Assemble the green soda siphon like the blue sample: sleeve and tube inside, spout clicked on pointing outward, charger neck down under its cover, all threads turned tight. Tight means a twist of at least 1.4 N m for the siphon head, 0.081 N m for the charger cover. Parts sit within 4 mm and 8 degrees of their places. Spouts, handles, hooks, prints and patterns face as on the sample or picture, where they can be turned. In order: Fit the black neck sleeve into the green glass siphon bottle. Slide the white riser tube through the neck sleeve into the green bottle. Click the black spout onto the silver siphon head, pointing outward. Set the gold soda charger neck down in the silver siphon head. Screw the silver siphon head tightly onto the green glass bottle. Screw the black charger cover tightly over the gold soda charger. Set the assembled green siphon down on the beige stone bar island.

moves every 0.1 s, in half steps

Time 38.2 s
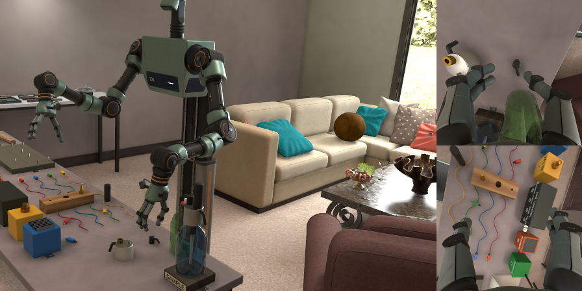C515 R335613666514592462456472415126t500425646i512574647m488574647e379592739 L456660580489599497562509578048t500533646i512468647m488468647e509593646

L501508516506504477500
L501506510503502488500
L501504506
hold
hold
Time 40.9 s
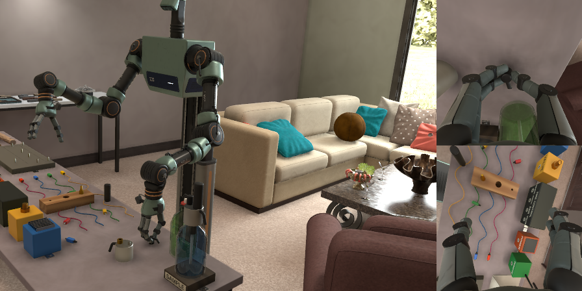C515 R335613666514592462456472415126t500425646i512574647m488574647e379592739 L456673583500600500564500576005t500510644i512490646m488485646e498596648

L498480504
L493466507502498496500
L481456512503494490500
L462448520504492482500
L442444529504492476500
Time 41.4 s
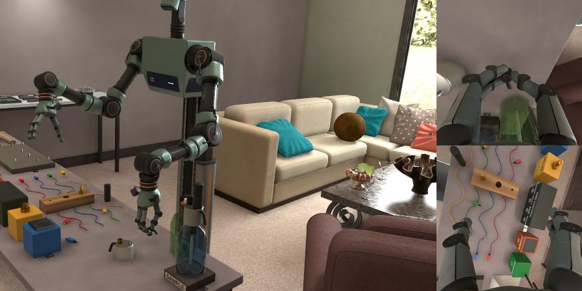C515 R335613666514592462456472415126t500425646i512574647m488574647e379592739 L452664585507600502562494579005t500510644i512490646m488485646e494596648

L423444539504492476500
L412450544502492478500
L412454544498494482500
L419460541495496488500
L433468534493498495500
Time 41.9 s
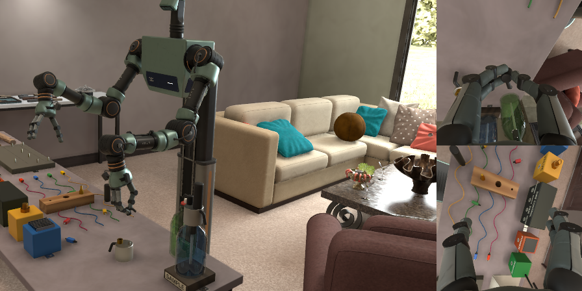C515 R335613666514592462456472415126t500425646i512574647m488574647e379592739 L430652595524597502555484582005t500510644i512490646m488485646e470595653

L448476527494498499500
L471486515496500500500
L493494507
hold
hold
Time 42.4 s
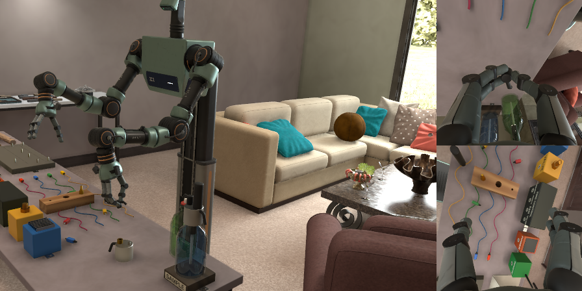C515 R335613666514592462456472415126t500425646i512574647m488574647e379592739 L423649599525597500554486583005t500510644i512490646m488485646e464594656

Lt500475486m500524489
hold
L502500502
hold
hold
L502498500
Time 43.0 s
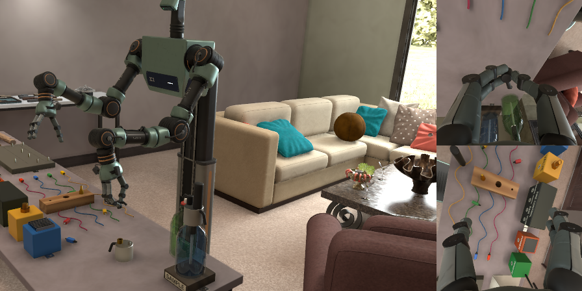C515 R335613666514592462456472415126t500425646i512574647m488574647e379592739 L423649599525597500554486583005t500510644i512490646m488485646e464594656

hold
hold
B500503500
B502513500
B504527499
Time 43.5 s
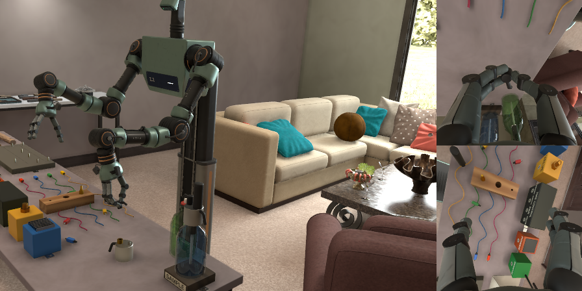C515 R336613665514591462455472415126t500425646i512574647m488574647e380592738 L424649598525597499554486583005t500510644i512490646m488485646e466594654

B506541498
B507552498
B508558498
B508562498
B508560498
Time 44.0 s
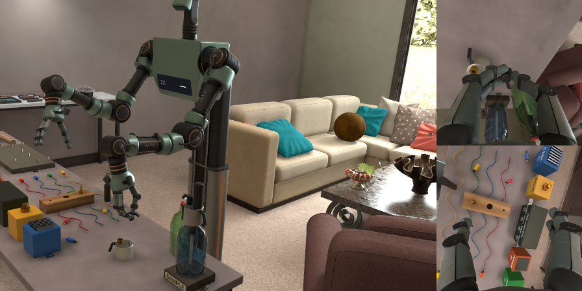C515 R353613642514592462455472415126t500425646i512574647m488574647e397592716 L440649574525597500555486582005t500510644i512490646m488485646e481594632

B508556498
B507549498
B505536499
L499496506 B503524499
B502511500
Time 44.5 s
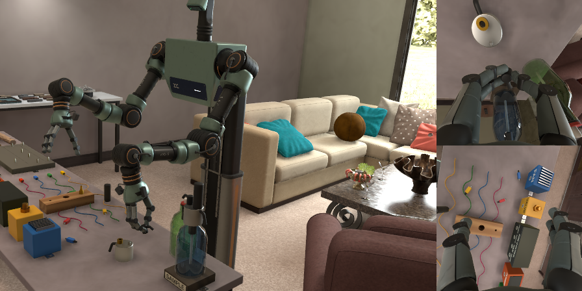C515 R366613624513592463455472415126t500425646i512574647m488574647e410592698 L453649556525597500555486582005t500510644i512490646m488485646e494594613

hold
hold
hold
Lt500476487i500520490m500524488
hold
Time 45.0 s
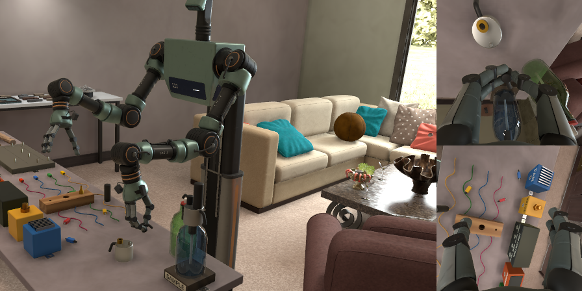C515 R365613625514591462454472416126t500425646i512574647m488574647e410592697 L452649556525597499555486582006t500510644i512490646m488485646e495594613

hold
hold
hold
hold
L480504502499498514500
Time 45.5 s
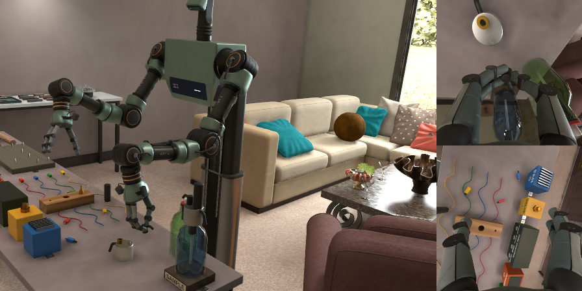C515 R366613624514592462455472415126t500425646i512574647m488574647e410592697 L453649555525597499555486582006t500511645i512490646m488485646e495594612

L460512500499496528500
L454518498499494532500
L458520500499494530500
L474518500500496520500
L490512503501498510500
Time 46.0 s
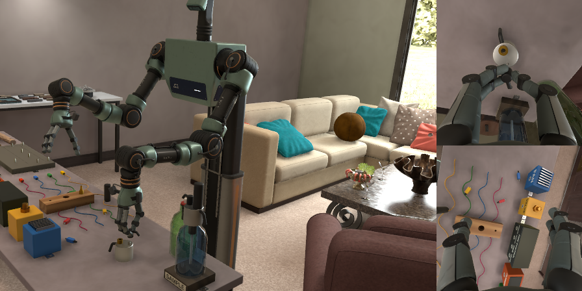C515 R366613624514592462454472415126t500425646i512574647m488574647e410592697 L442654555502600499553499585006t500511645i512490646m488485646e497595612

L498506502
hold
hold
hold
hold
L502502504496500502500
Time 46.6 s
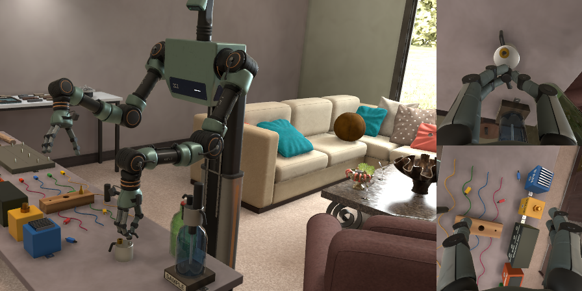C515 R366613624514592462454472415126t500425646i512574647m488574647e410592697 L441655555500600500553500585006t500511645i512490646m488485646e497595612

L503506506492498503500
L503510508492498503500
L503512506492500503500
L502512504494500503500
L500512502
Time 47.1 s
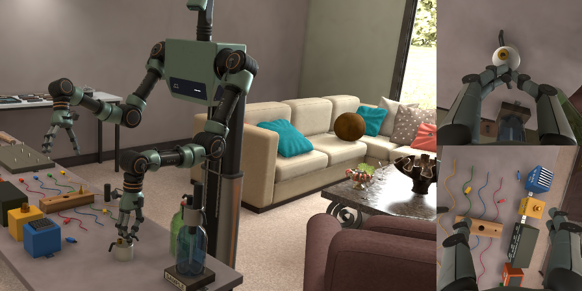C515 R366613624514592462454472415126t500425646i512574647m488574647e410592697 L442658556497600493552507585006t500511645i512490646m488485646e500598616

L502514502
L502514502
L502514502
L502516502
L502522502
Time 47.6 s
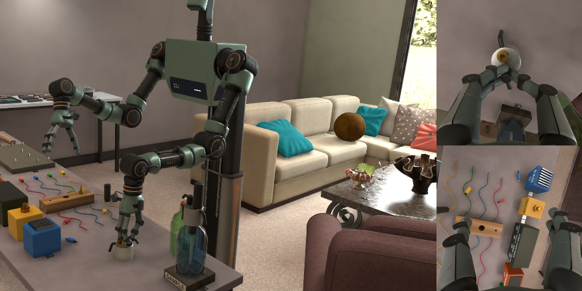C515 R366613625514591462455472416126t500425646i512574647m488574647e410592697 L442661556497600493552508585005t500511645i512491646m488486646e499597616

L502530502
L502534502t500474485i500520490m500521491
L504536502
hold
L504532502
L504524502
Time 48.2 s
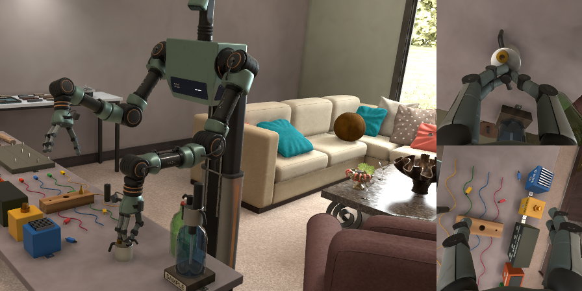C515 R366613625514591462455472416126t500425646i512574647m488574647e410591697 L441661556497600492552509585005t500510644i512491645m488485645e499597616

L504514502
L504504502
L504494502
L504490504
L504486504
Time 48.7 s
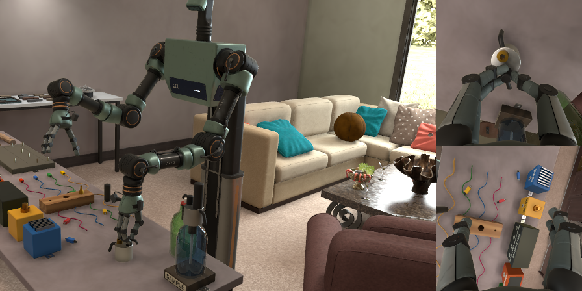C515 R365614624514592462454472415126t500425646i512574647m488574647e410592697 L441661555498600493552507585005t500510644i512490646m488485646e499598616

hold
hold
hold
hold
hold
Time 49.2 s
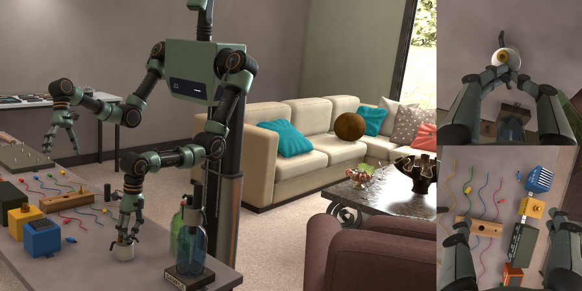C515 R366613624514592462454472415126t500425646i512574647m488574647e410592697 L442660556498600493552507585005t500510644i512490646m488485646e500598616

hold
hold
hold
L502500502
L500502502
L500502502
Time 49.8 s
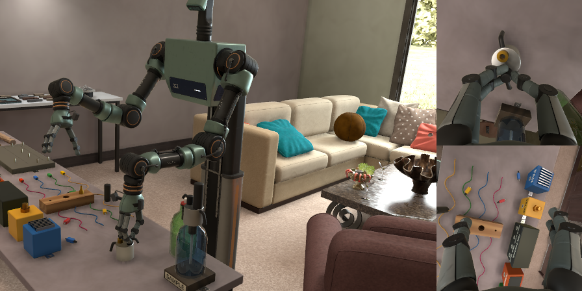C515 R366613624514592462454472415126t500425646i512574647m488574647e410592697 L442660556498600493552507585005t500510644i512490646m488485646e500598616

L500502502
L502502502
hold
hold
Lt500508499i500491499m500498501
